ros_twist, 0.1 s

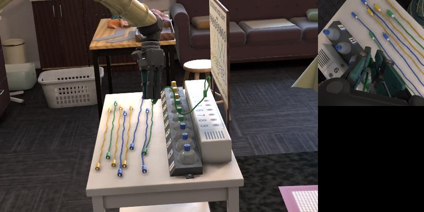R 804 -260 976, -15 -32 -94, -23 93 -28, 13. Base. Camera 303 -1841 1515, 30 90 -33, 94 -33 -6

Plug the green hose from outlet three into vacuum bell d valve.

twist: {linear: {x: 0.066, y: 0.136, z: 0.012}, angular: {x: 0.11, y: -0.64, z: -0.39}}
gripper: {position: 0.000}
cmd_vel: {linear: {x: 0.000, y: 0.000}, angular: {z: 0.00}}
